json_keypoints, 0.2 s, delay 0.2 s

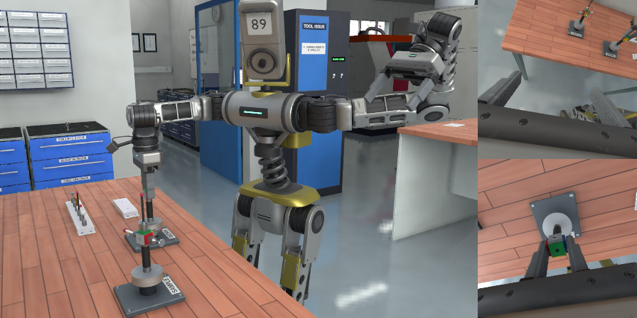R 501 -51 143, 0 0 -100, -36 -93 0, 28. L 239 491 400, 61 -29 -74, -37 -93 6, 110. Base. Camera 1138 839 486, -73 -64 -23, -66 75 -1
{"right": {"points": [501.1, -50.9, 262.6, 509.3, -28.2, 142.6, 492.1, -73.5, 142.6]}, "left": {"points": [165.8, 526.1, 488.7, 215.0, 430.9, 404.2, 262.5, 551.6, 395.9]}, "base": [0.0, 0.0, 0.000]}

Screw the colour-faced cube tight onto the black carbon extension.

{"right": {"points": [501.0, -51.0, 263.6, 522.4, -43.7, 143.5, 479.1, -57.8, 143.6]}, "left": {"points": [166.0, 526.1, 488.7, 215.1, 430.9, 404.1, 262.7, 551.6, 395.8]}}
